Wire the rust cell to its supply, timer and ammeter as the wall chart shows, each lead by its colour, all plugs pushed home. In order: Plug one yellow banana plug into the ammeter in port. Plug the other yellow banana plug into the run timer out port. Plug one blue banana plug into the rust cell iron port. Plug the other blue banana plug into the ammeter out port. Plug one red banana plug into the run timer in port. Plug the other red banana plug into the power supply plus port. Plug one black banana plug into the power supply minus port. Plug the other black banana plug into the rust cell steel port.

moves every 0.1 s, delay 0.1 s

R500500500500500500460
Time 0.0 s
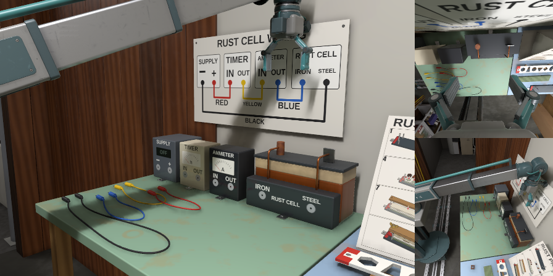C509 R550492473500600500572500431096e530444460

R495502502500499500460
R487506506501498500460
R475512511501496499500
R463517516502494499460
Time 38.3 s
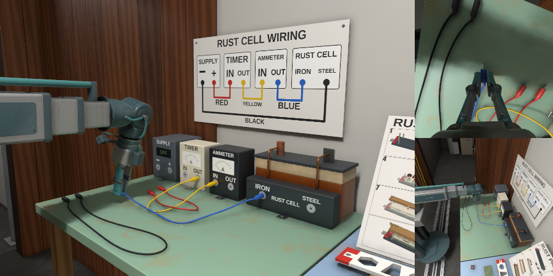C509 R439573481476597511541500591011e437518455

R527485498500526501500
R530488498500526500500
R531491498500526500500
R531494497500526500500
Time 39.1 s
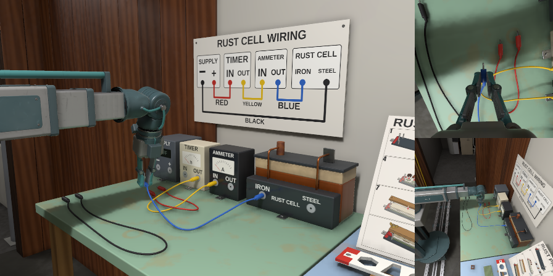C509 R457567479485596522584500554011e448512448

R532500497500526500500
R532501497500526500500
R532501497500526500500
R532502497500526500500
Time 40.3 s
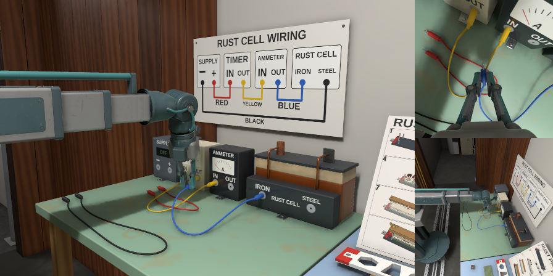C509 R488568476508596527596500471011e464513444

R532502499500526499500
R532503500500526499500
R532504501500525499500
R532505503500523500500
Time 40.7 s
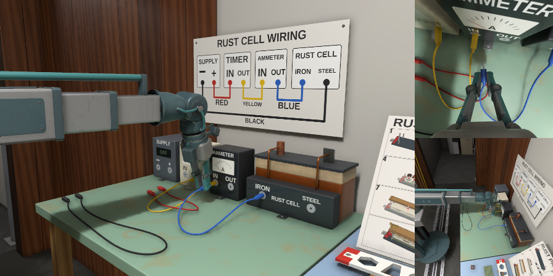C509 R498569476515596523583500445011e469514446

R530506506500516500500
R526507510
R518506508
hold
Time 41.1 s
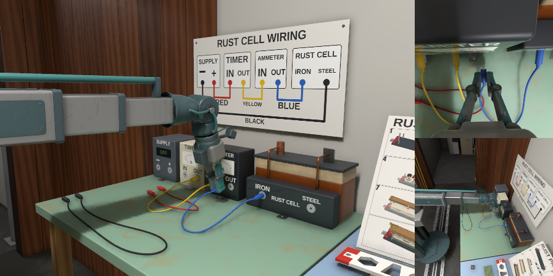C509 R507571478519596520573500431011e476515449

R503501502
hold
hold
R502500503
R505500505
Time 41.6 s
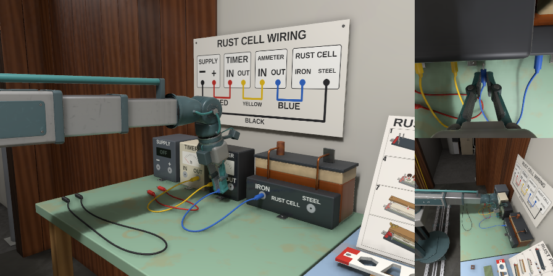C509 R509571478519596520572500431011e479516451

R507500508
R508500509
R509500509
R509500510
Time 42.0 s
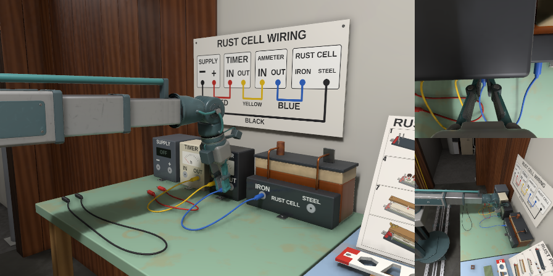C509 R511571481519596520572500431011e480516453

R510500511
R510500511
R509500509
R507500508
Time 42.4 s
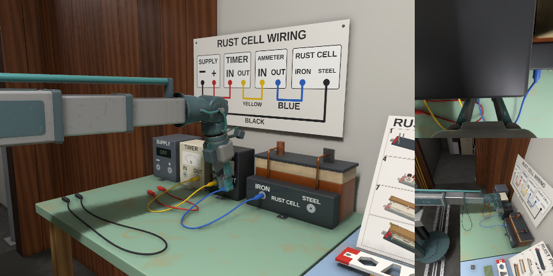C509 R513571482518596519572500431011e483516455

R502500502
R498500498
hold
hold
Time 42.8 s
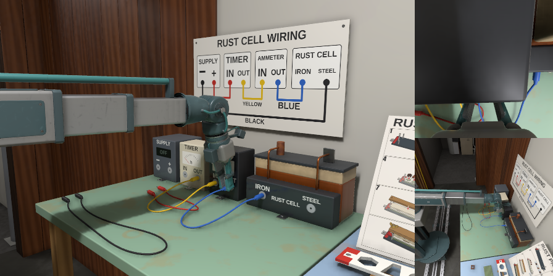C509 R513571483519596520572500431011e483516456

R498500498500500500513
hold
hold
R499500499
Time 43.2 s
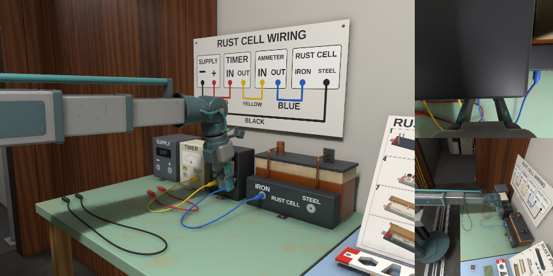C509 R513571482520596520572500431021e483516455

hold
hold
R496493497
R491486496501499500500
R481480498501493501500
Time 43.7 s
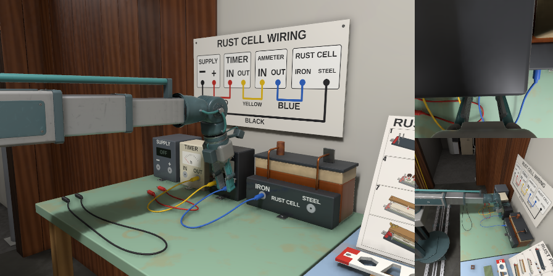C509 R512571482519596520572500431024e482516455

R472479503501486502500
R464484510501481503500
R461490516501478503500
R459495520501477503500
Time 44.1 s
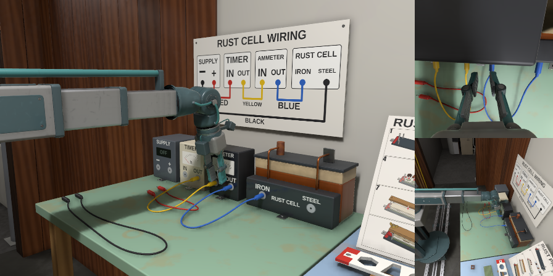C509 R505565483515596523580502440024e477511453

R459498523501476504500
R459500524500476504500
R459502525500476504500
R460503525500477504500
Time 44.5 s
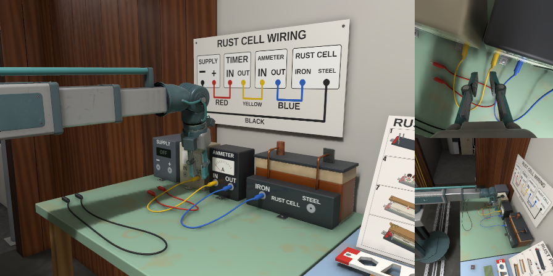C509 R492564489506596527592505462024e471509457

R460504524499477504500
R460505524499477504500
R460506524499476503500
R460508524499476503500
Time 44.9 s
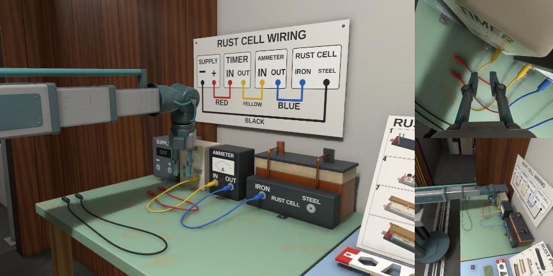C509 R479565497495596526599509487024e465510464

R462510523498477503500
R467511520498480503500
R473511516498483502500
R482508510499489502500
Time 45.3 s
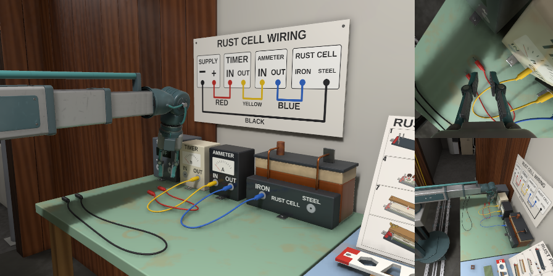C509 R467568505486597522599512511024e460513473

hold
hold
R499500501500499500500
hold
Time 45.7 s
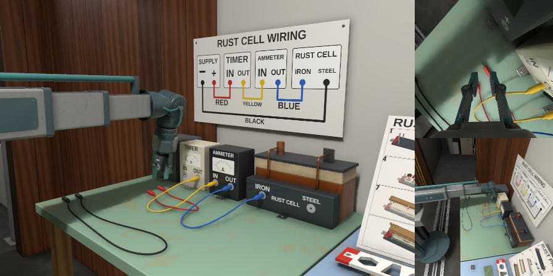C509 R463570507482597519597513521024e458514477

hold
R501503500501493499500
R502506500503486497500
R503509500504480496500
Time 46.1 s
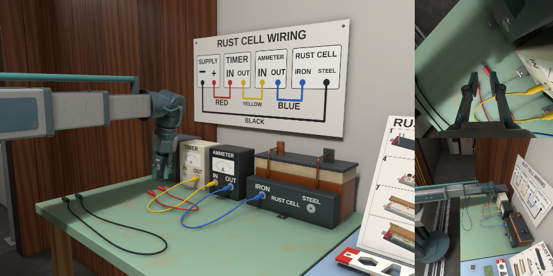C509 R463570508482597519597513523024e458514477

R503510500504477495500
R502510499504476495500
R502511499504476495500
R502511499504476496500
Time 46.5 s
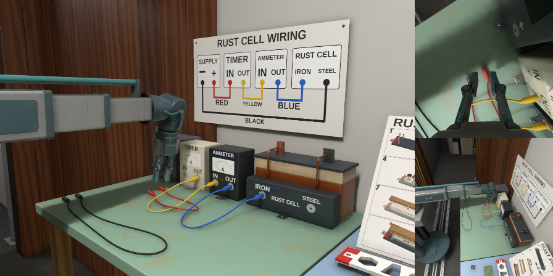C509 R464573508483597519589507545024e458517477

R502511500504478496500
R502514500503484497500
R501516500502491498500
R500513500
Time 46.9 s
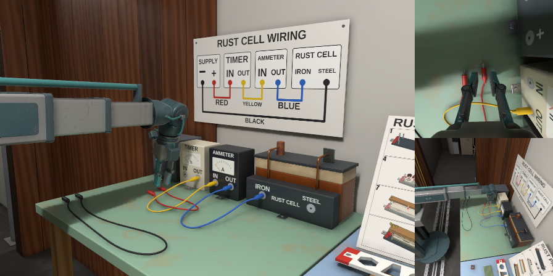C509 R464576507482597519576501565024e459520477

R500508500
hold
hold
hold
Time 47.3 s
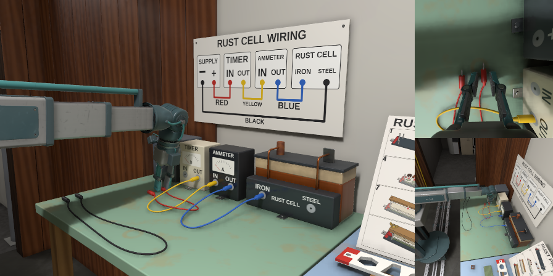C509 R464580507482597519574500568024e459523477

R500500500500500500476
hold
hold
hold
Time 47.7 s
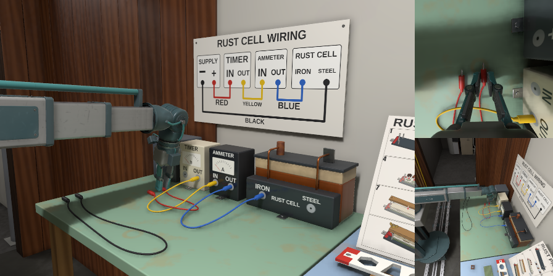C509 R464580507482597519574500568012e459523477

hold
hold
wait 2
R501497500500506500500
R502494501500513500500
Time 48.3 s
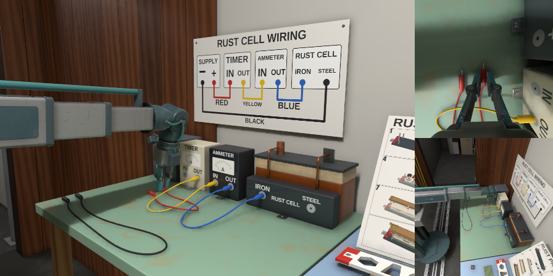C509 R464580507482597519574500567011e459523477

R502492501500519500500
R502491502500523500500
R502492502501525500500
R503492501501526500500
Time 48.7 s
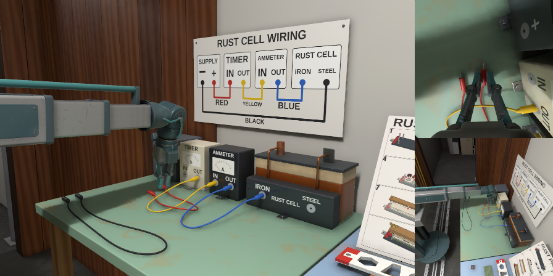C509 R465577508487597522586500551011e458521476

R503493501501526500500
R503493501501526500500
R504493502501526500500
R504493502501526500500
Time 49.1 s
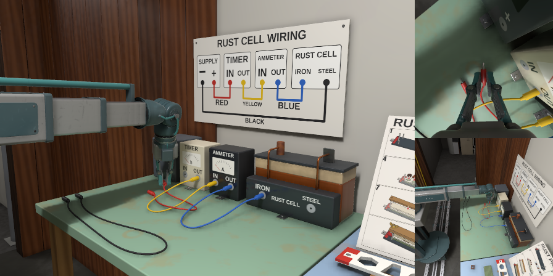C509 R466575508494596526597500525011e455519474

R505493502500526500500
R506495502500526500500
R506496503500526500500
R507498503501526500500
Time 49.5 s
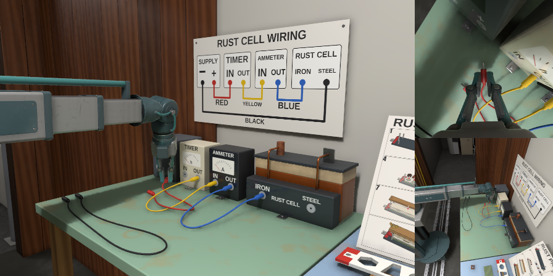C509 R468573509501596527600500496011e452517473

R507500503501526500500
R508501503501526500500
R507501503500526500500
R507500503500526500500
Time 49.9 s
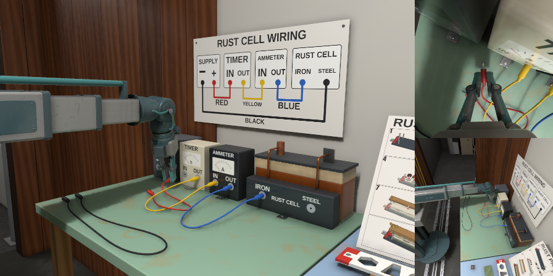C509 R470573510509596526595500468011e450517474

R507499504500526500500
R507498504501526499500
R507496505501524499500
R507495505500520499500
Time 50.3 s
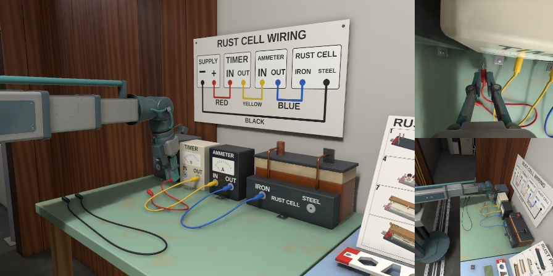C509 R472573511516596523582500442011e449517477

R505496504500513500500
R503498502500507500500
R501499501
hold
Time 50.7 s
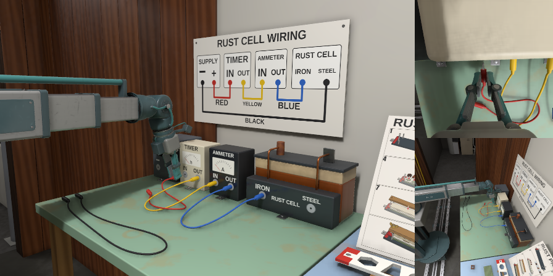C509 R474572512520596521572500431011e448516480

hold
hold
R502500502
R505500505
R507500507
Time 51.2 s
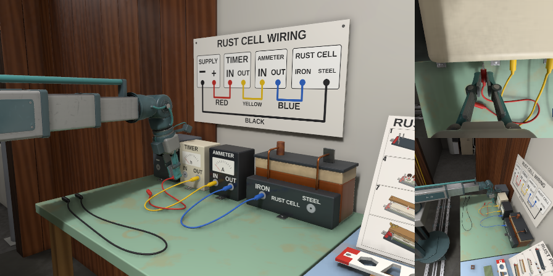C509 R474571512520596521572500431011e448516480

R508500509
R509500509
R509500510
R510500511
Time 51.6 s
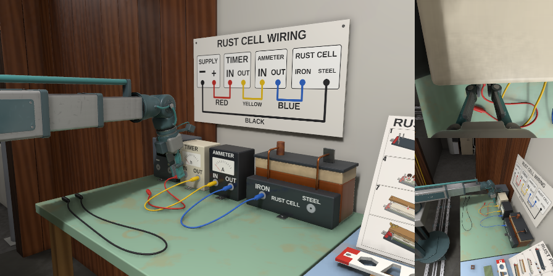C509 R476571515520596520572500431011e451516482

R510500511
R509500510
R507500508
R502500502
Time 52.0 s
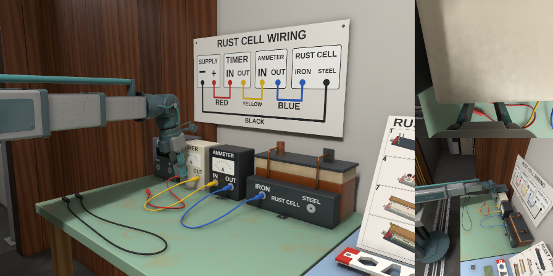C509 R478571516519596519572500431011e453516485

R499501499
R498501498
hold
R498500498
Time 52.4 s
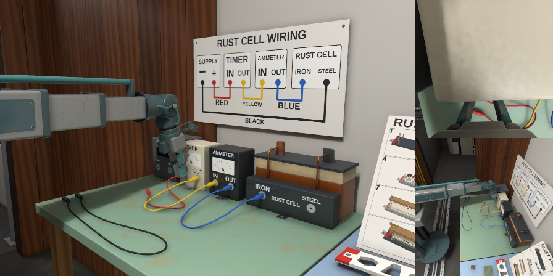C509 R478571516520596521572500431011e453516484

hold
hold
R498500498500500501513
hold
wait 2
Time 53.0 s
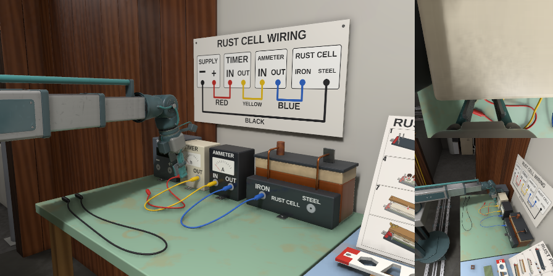C509 R478571516520596521572500431014e452516484

hold
hold
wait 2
R497493497
R493486493500499500500
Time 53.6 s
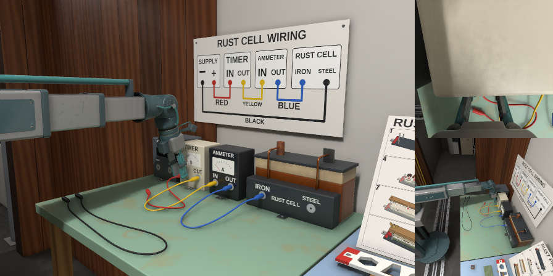C509 R477571516519596521572501431024e452516483

R487480488500494501500
R481479485501487503500
R476484482502482505500
R472492480502479505500
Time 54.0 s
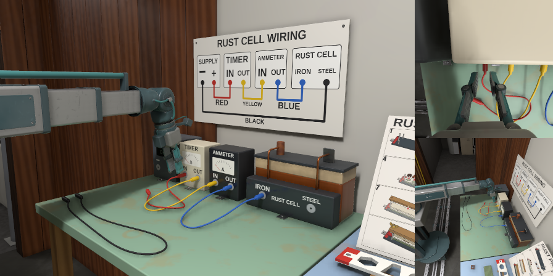C509 R473566512516596523577502437024e450512480

R469499480501478506500
R468505479500478506500
R468509480500478506500
R469512480499478506500
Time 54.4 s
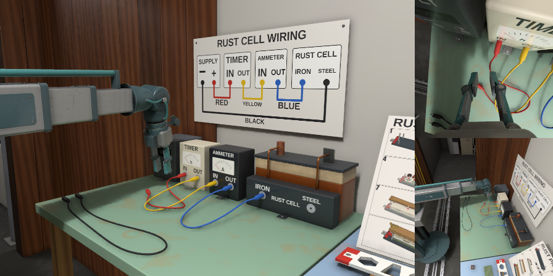C509 R462566505503596526591508460024e446511470

R471512482499480505500
R476512484499483504500
R484508489499488503500
hold
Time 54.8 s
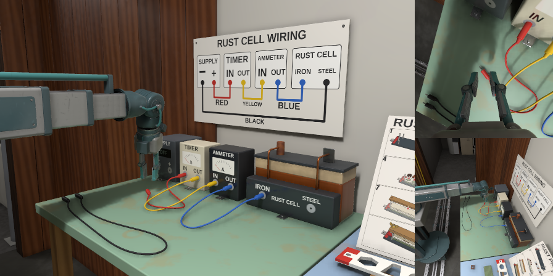C509 R454569500494597525596512477024e444513466

R497501498
hold
hold
hold
R501503500500493498500
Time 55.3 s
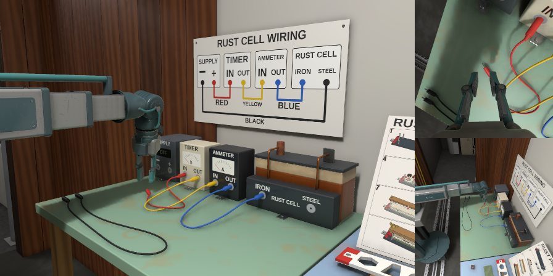C509 R453570499492597525597513481024e443514465

R501507499501485496500
R502509499502479495500
R502510498502476495500
R503510498502475494500
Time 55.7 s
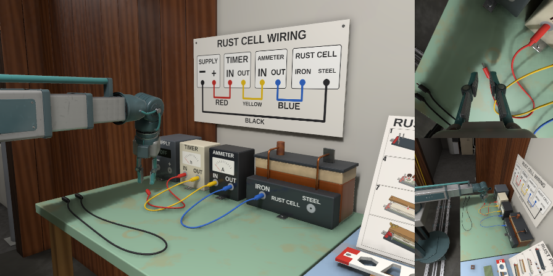C509 R453572499492597524599510496024e443515465

R503511498502475494500
R503511499502475494500
R502511499502477494500
R502513499502483496500
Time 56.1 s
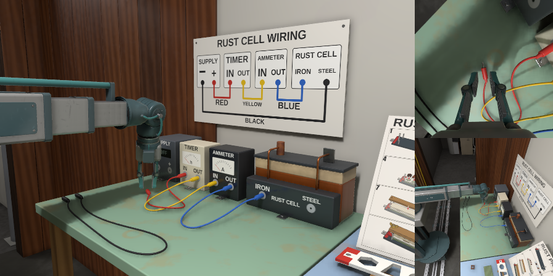C509 R454575499491597524597503523024e445518465

R501516499
R500513499
hold
R500503500
